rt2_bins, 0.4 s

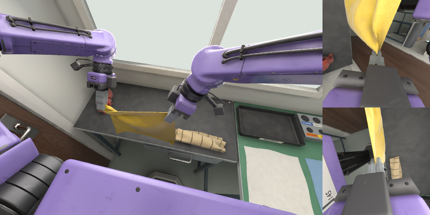R 325 31 1084, -19 37 -91, 98 -1 -21, 5. L 330 285 1061, -66 1 -75, -75 1 66, 2. Base. Head 12 58. Camera 117 15 1477, 52 11 -85, 21 -98 0

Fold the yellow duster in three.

0 128 131 125 128 128 128 255 128 130 124 128 128 128 255 128 128 128 128 128
